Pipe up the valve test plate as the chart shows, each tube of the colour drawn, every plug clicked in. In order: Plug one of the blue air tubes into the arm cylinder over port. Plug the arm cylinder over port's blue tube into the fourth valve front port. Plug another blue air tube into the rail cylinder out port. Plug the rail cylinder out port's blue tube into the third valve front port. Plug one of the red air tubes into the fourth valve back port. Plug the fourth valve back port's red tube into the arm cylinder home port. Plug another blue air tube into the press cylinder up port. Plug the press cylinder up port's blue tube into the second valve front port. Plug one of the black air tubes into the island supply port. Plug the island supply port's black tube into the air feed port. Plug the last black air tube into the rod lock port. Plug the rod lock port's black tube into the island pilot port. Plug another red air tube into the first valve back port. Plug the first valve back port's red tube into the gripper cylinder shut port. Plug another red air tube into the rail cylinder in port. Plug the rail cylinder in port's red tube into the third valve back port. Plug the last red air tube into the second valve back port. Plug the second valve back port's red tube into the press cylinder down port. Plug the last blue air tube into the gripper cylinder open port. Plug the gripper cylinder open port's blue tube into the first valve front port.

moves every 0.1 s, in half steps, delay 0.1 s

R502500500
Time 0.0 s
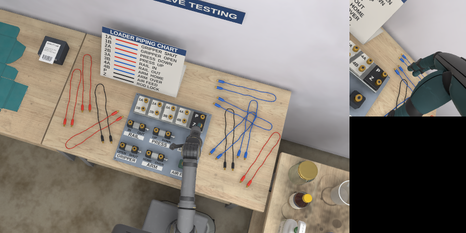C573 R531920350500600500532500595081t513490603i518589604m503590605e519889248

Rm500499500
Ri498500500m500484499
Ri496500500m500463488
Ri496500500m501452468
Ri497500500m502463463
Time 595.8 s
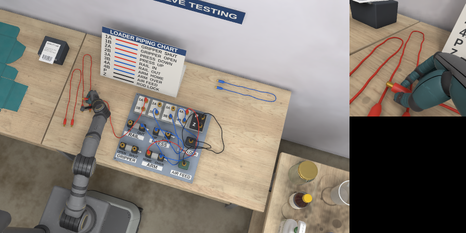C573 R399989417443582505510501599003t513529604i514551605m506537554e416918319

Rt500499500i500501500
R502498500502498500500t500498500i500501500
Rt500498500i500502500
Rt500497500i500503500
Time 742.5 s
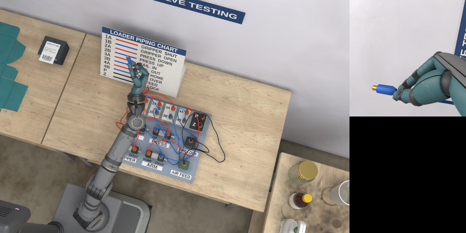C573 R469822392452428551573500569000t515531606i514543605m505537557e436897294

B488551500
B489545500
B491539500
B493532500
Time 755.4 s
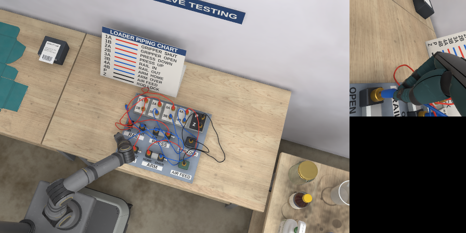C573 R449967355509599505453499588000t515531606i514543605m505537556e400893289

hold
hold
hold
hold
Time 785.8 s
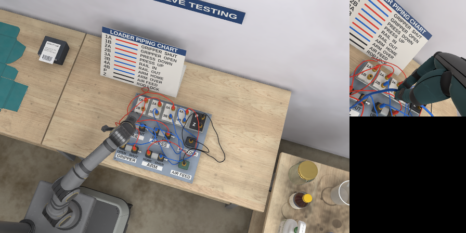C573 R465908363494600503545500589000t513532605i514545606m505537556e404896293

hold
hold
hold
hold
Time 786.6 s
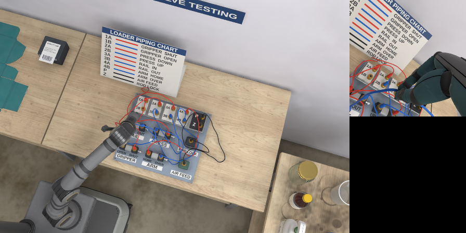C573 R465908363494600503545500589000t513532605i514545606m505537556e404896293

hold
hold
hold
hold
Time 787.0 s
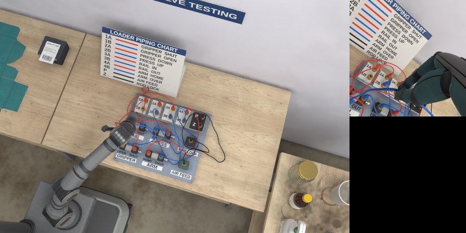C573 R465908363494600503545500589000t513532605i514545606m505537556e404896293

hold
hold
hold
hold
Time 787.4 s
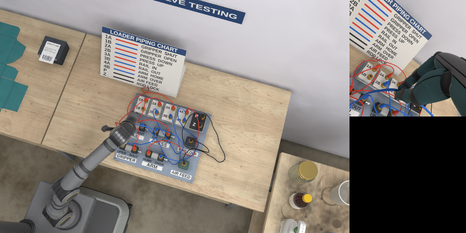C573 R465908363494600503545500589000t513532605i514545606m505537556e404896293

hold
hold
hold
hold
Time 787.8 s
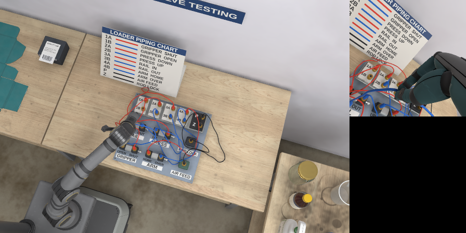C573 R465908363494600503545500589000t513532605i514545606m505537556e404896293

hold
hold
hold
hold
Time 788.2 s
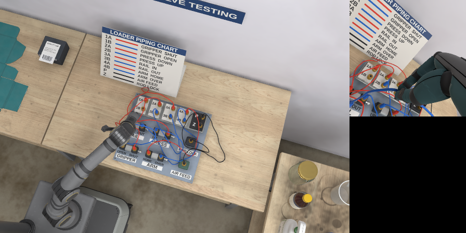C573 R465908363494600503545500589000t513532605i514545606m505537556e404896293

hold
hold
hold
hold
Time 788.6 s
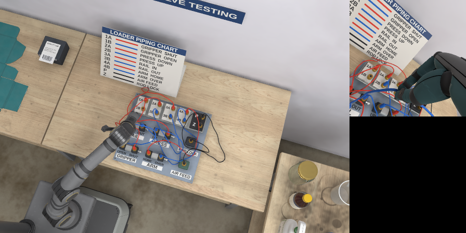C573 R465908363494600503545500589000t513532605i514545606m505537556e404896293

hold
hold
R480500506500498500500
R458500513
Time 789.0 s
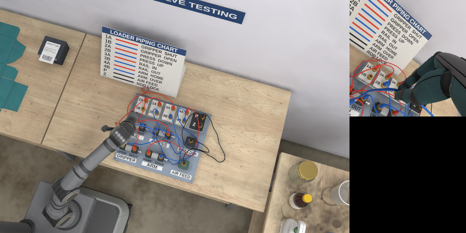C573 R465908363494600503545500589000t513532605i514545606m505537556e404896293

R425500521500496500500
R403502526
R386504530500496500500
R377508534500496500500
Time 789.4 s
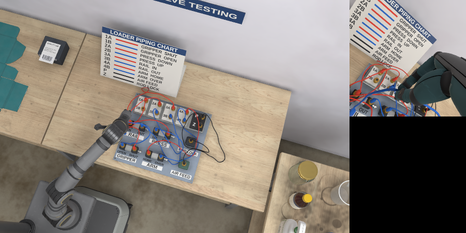C573 R456908365494600503544500590000t513532605i514545606m505537556e398893290

R372510537
R371514539500496502500
R371518541500494502500
R373524542
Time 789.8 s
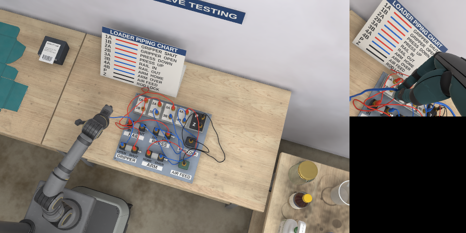C573 R438910370494600503543500590000t513532605i514545606m505537556e389890284

R376532544500494500500
R378540545
R382550546500496500500
R384556546
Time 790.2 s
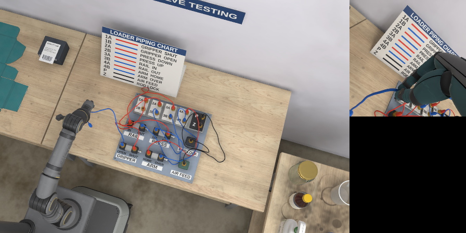C573 R416915378494600503540500592000t513532605i514545606m505537556e385889281

R390564546502496500500
R395570545
R404570541502496500500
R413568537
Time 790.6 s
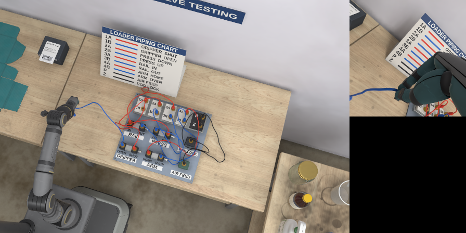C573 R397924385494600503538500592000t513532605i514545606m505537556e383889282

R429558530500498502500
R447548522
R474540512
R498540501
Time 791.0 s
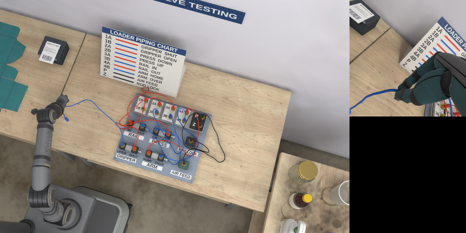C573 R384934390493600503537500593000t513532605i514545606m505537556e383890285

R520548493
R539552485
R553556478
R564554474
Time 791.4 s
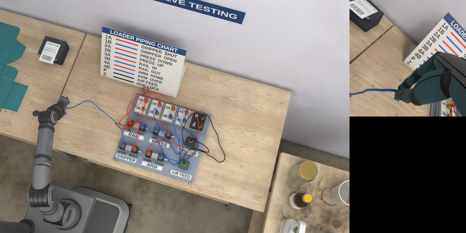C573 R385942390493600503537500593000t513532605i514545606m505537556e383890285

R569556471499500498500
R571556470
R571558472497500495500
R567560471497500495500
